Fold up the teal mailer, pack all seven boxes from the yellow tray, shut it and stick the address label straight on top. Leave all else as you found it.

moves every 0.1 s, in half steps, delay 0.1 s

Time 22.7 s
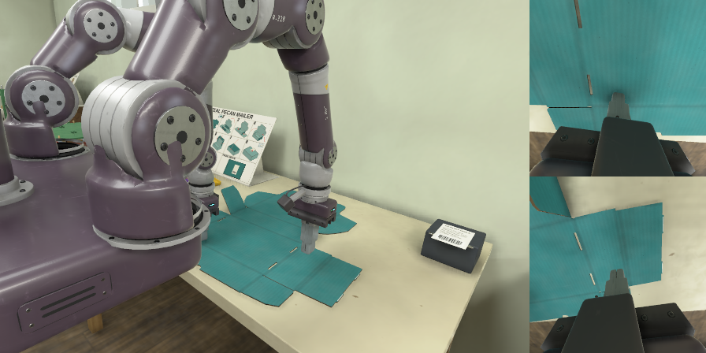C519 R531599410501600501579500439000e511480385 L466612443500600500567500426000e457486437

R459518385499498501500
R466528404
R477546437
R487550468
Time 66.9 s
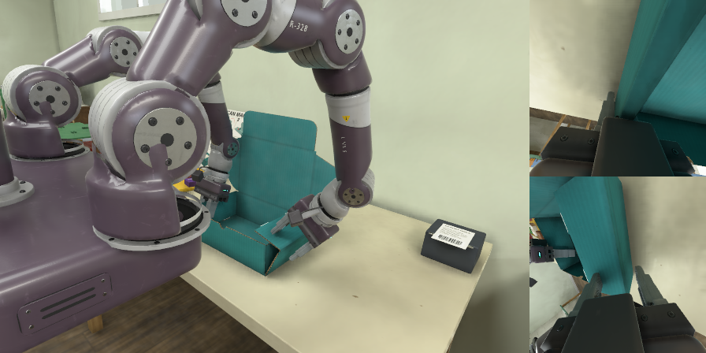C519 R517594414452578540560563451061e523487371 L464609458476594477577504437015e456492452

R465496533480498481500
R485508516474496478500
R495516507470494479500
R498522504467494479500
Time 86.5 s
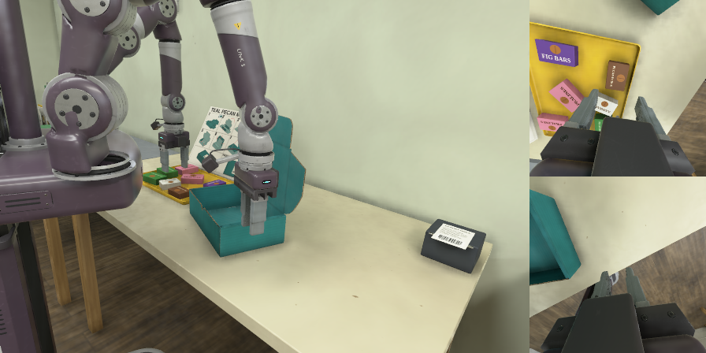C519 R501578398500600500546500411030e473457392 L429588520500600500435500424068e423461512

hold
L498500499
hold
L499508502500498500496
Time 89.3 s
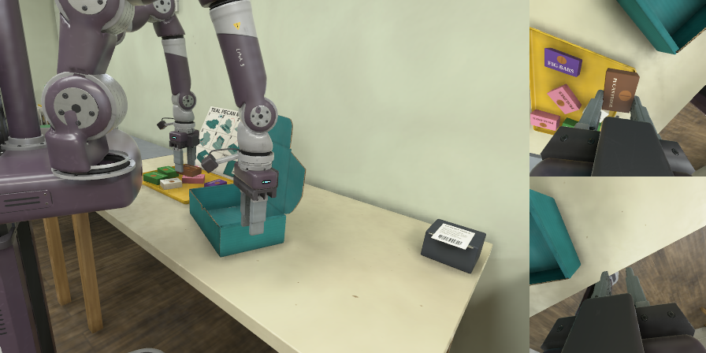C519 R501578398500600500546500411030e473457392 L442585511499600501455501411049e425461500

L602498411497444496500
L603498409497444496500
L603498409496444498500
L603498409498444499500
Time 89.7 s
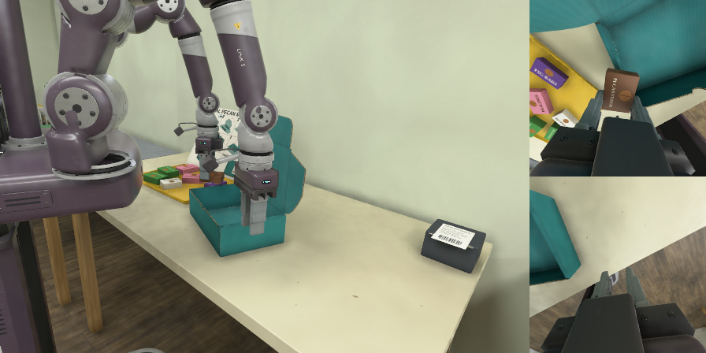C519 R501578398500600500546500411030e473457392 L464584493499600501495501400049e436462486

L602498411499444497500
L602498411497444496500
L599498414497446496500
L567500440499462497500
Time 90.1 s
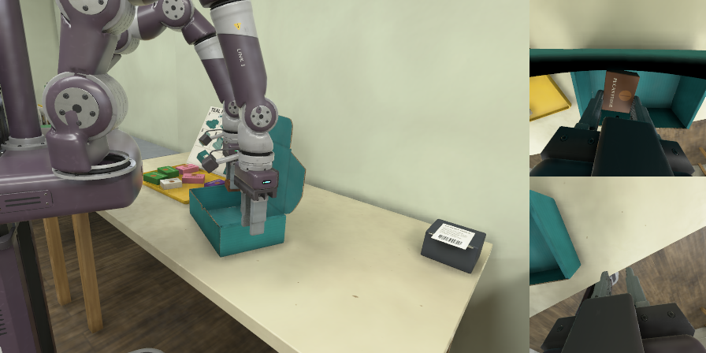C519 R501578398500600500546500411030e473457392 L486584474499600501536501407049e446468473

L527500474
hold
L498498499498500499500
hold
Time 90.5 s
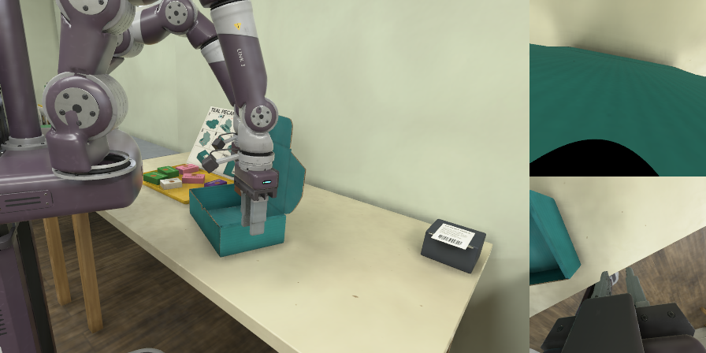C519 R501578398500600500546500411030e473457392 L492584469500600500546500411049e450471469

L500502500
L500532500
L500568500
L501590498500498500500
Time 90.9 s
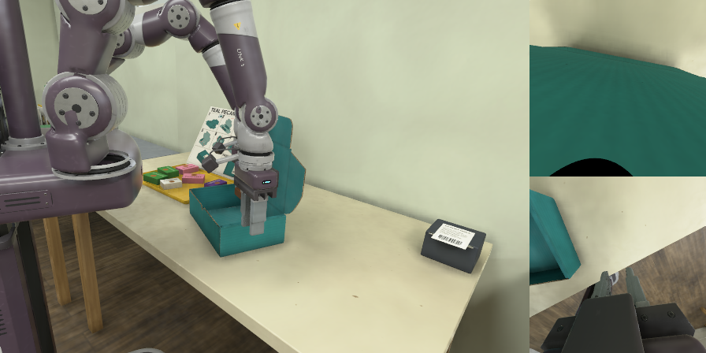C519 R501578398500600500546500411030e473457392 L492589468499600500546500411049e451473469

L501594498
L498574499
L498548499499500497500
L498526499
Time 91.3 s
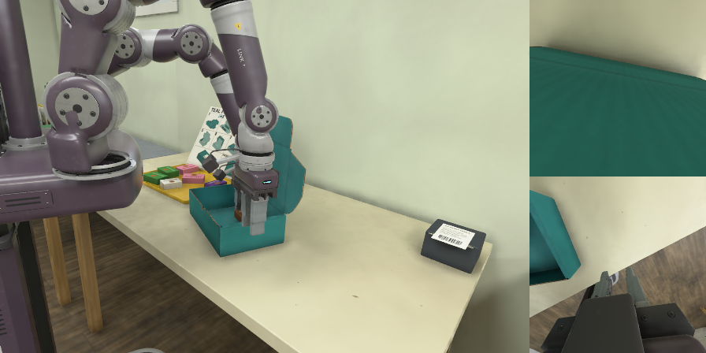C519 R501578398500600500546500411030e473457392 L493606468499600500547501412049e458487469

L497516501500500500514
L498506499500500500509
L498500499
L498496499
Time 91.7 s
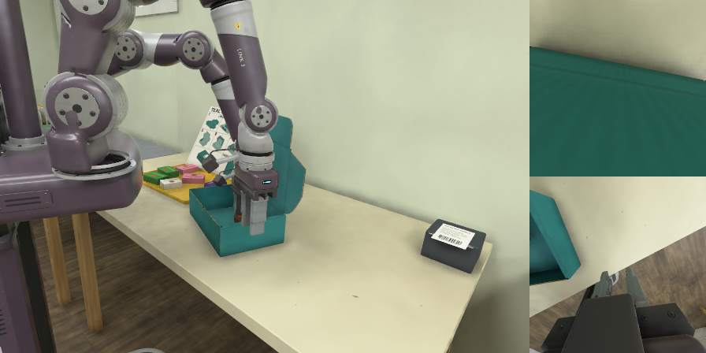C519 R501578398500600500546500411030e473457392 L492609468499600500547500412058e459491469

L499492502
L499480502
L498462499
L497430501
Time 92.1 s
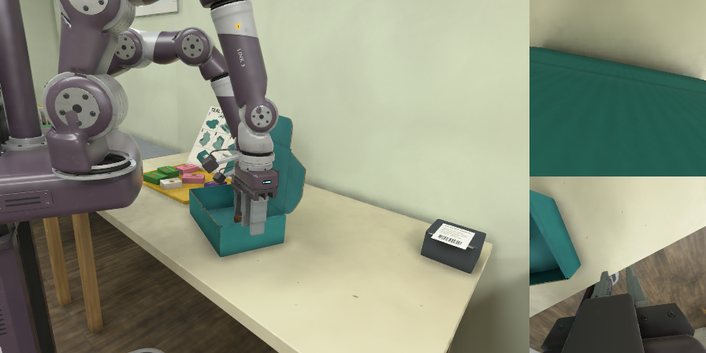C519 R501578398500600500546500411030e473457392 L493606468500600500547500412058e459489469

L495400504
L471414526500496500500
L443450554500492500500
L421480579499490502500
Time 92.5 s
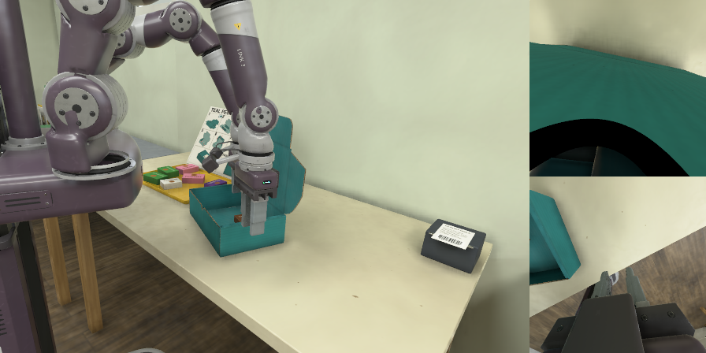C519 R501578398500600500546501411030e473457392 L489589472500600500549500413058e452475470

L413494595501488503500
L415500604502486501500
L418500611502484501500
L426500617501482503500
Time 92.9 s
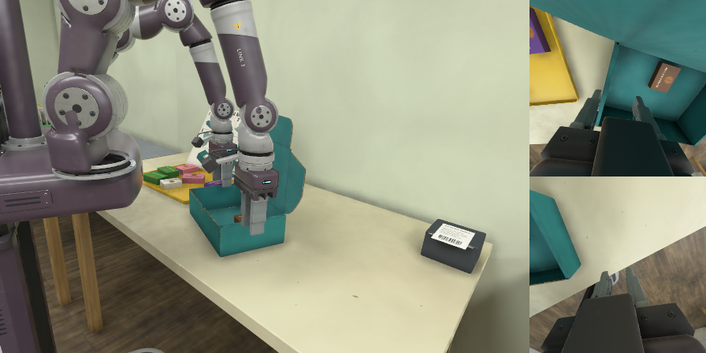C519 R501578398500600500546501411030e473457392 L472588492501600499557499418058e443468483

L437500623501482503500
L453500626502482501500
L468500632502480501500
L488500633504480502500
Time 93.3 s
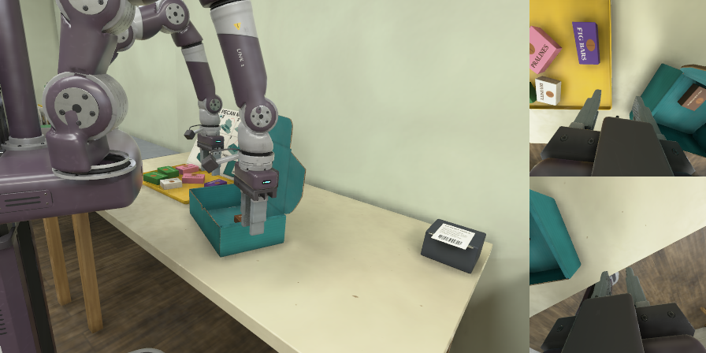C519 R501578398500600500546500411030e473457392 L460588518501600499567499426058e435468499

L506500632504480502500
L510500590504486502500
L503500538
hold
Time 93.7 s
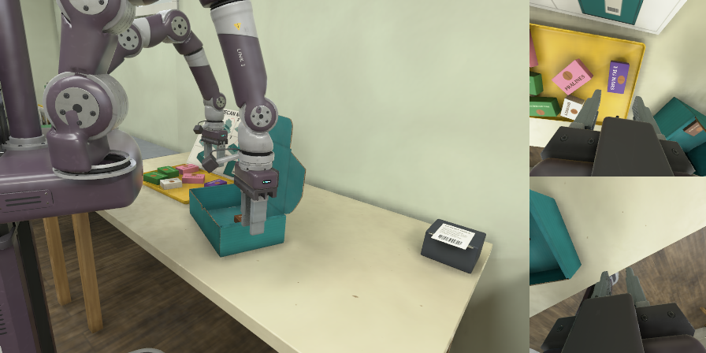C519 R501578399500600500546500411030e473457392 L461588541500600499575500434058e432473513

hold
L501556503500496500500
L504606505500492500500
L504602502
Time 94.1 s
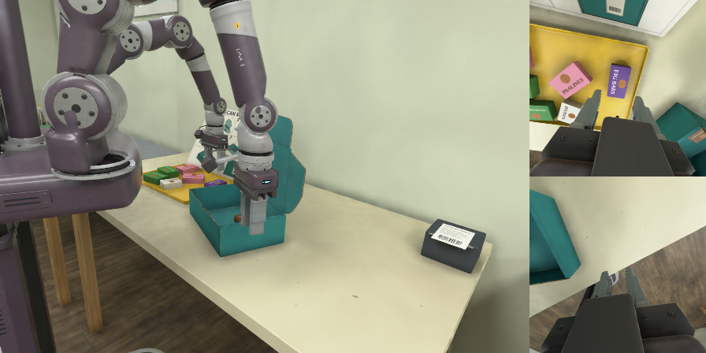C519 R501578398500600500546500411030e473457392 L461596541499600499576500436058e433477514

L500566500
L498536499
L498518499
hold
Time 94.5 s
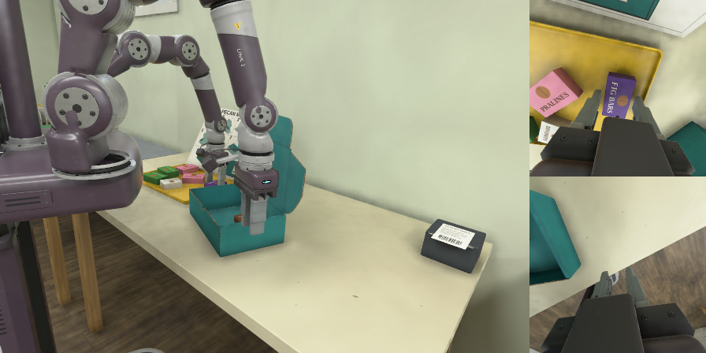C519 R501578398500600500546500411030e473457392 L461609541499600500577500437058e438490518

L500502500500500500460
L498500499500500500460
L498498499501500498460
L498498499501500498490
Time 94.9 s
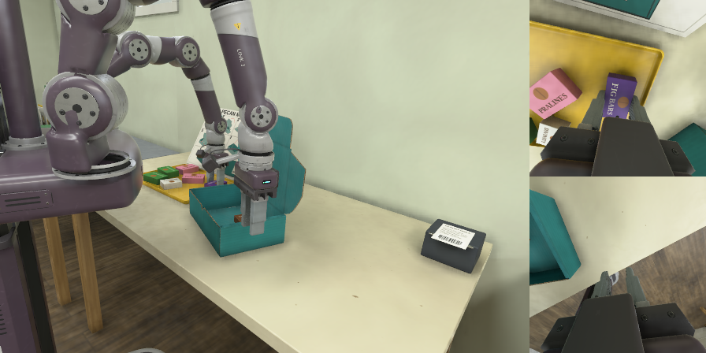C519 R501578398500600500546500411030e473457392 L461609541500600500577500437044e438490519

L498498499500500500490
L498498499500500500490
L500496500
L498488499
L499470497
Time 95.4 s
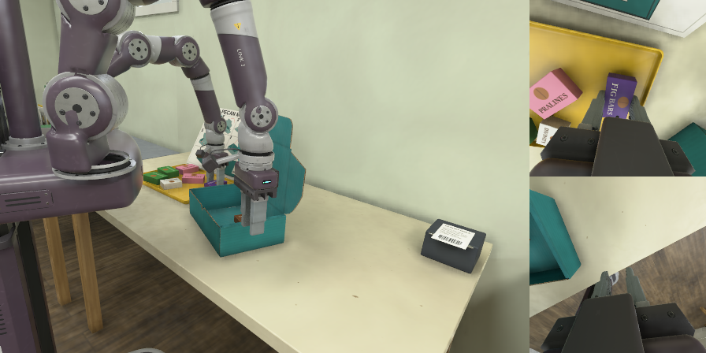C519 R501578398500600500546500411030e473457392 L461609541500600500577500437044e438490518

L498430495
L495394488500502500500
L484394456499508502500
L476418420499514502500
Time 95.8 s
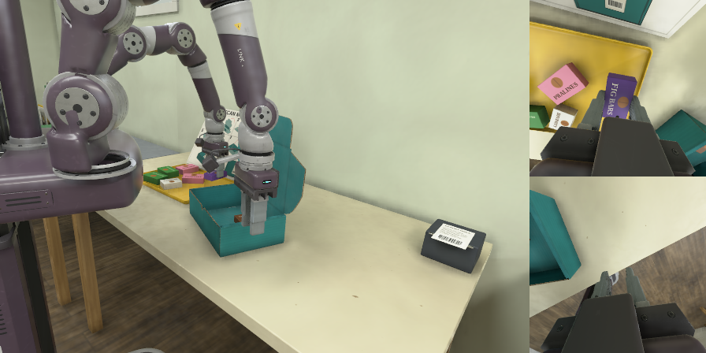C519 R501578399500600500546500411030e473457392 L461595540501600501577500436045e434479514

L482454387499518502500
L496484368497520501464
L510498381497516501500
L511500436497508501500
